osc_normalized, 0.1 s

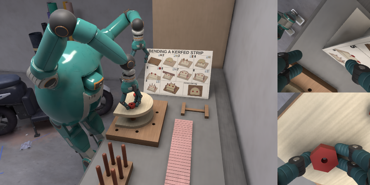R 414 -68 156, 1 0 -100, 47 88 1, 30, tips 0 -24 145, 12 23 146, -12 23 147. L 299 291 226, 0 1 -100, 69 72 0, 62, tips 0 40 146, 12 -39 147, -12 -39 147. Base. Camera 815 -774 739, -38 76 -53, 91 42 -6

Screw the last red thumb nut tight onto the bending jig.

[0.000, 0.002, 0.003, 0.000, -0.001, 0.011, 0.77, 0.000, -0.035, 0.012, 0.000, 0.027, 0.007, 0.000, 0.020, 0.004, 0.000, 0.000, 0.000, 0.000, 0.000, 0.000, 0.02, 0.000, 0.000, 0.000, 0.000, 0.000, 0.000, 0.000, 0.000, 0.000, 0.000, 0.000, 0.000]
